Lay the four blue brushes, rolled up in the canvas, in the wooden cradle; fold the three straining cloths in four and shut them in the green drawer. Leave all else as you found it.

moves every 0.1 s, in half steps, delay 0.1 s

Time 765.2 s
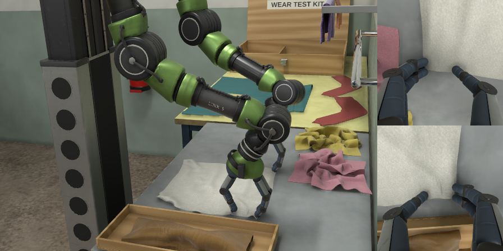C520 R529646504502600500595498467045t500468645i512531646m488530647e470550517 L550646566502600499404502529045t500531645i512470647m488469647e507548608

R498508501 L498508501
R498508501 L499510503
L501508502
L500506500t500501501
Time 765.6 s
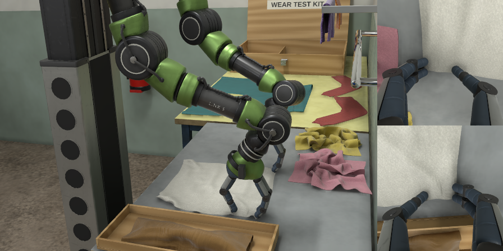C520 R529646504501600500595499467045t500469645i512531646m488531647e471550517 L550646566501600499404502530044t500531645i512469647m488469647e508548608

hold
Rt500500501
R498506501
hold
hold
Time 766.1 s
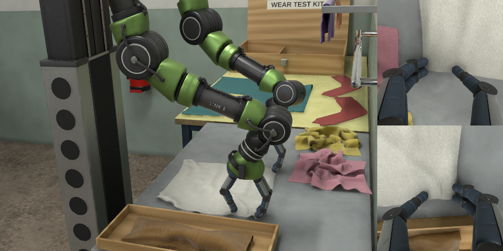C520 R529646504501600500595499467045t500468645i512531646m488530646e471550517 L550646566501600499404501530044t500531645i512470647m488469647e508548608

R498506501500500500500 L498506501500500500500t500501501m500501500
R498504501501500504500 L498504501501500502500
R500504500502500506500 L499504503501500504500m500501499
hold
Li500499500
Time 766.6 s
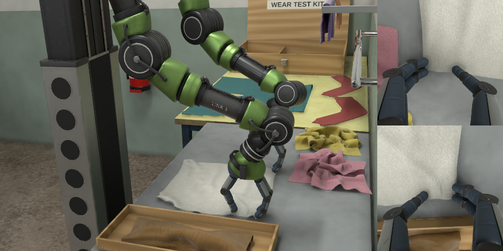C520 R529646504499600501595501467045t500468646i512530646m488530646e473549516 L550646566499600500405499530044t500532646i512470647m488470646e509547607

Lm500499500
Ri500501501 L496504501
Lt500501500
Rt500501500m500502501
R496504501 Lm500500501
Ri500502501 Lt500501500
hold
